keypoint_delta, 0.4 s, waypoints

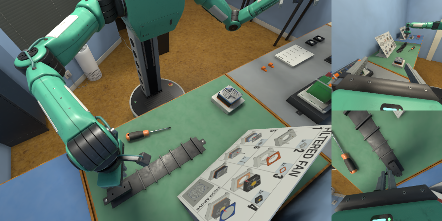R -151 490 108, 0 100 -1, 11 -1 -99, 8. L 557 305 751, -43 18 -88, -85 23 47, 110. Base. Camera 630, -3 83 56, 100 4 0

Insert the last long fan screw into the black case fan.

R578500571490501489509501513 L501500500499501500499500501 B500500500
